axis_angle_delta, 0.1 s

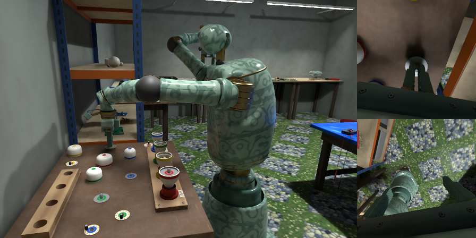R 92 -521 336, 0 1 -100, -68 -73 -1, 110. L 618 78 31, 1 0 -100, 10 -100 0, 8. Base. Camera 357 1023 411, -4 -96 -27, -100 4 2

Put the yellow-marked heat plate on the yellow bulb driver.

right position: 0.0 0.1 0.0
left position: -2.5 2.6 2.1; rotation: 0.18 0.98 0.05 0.2; gripper: 0.0
base: 0.0 0.0 0.0
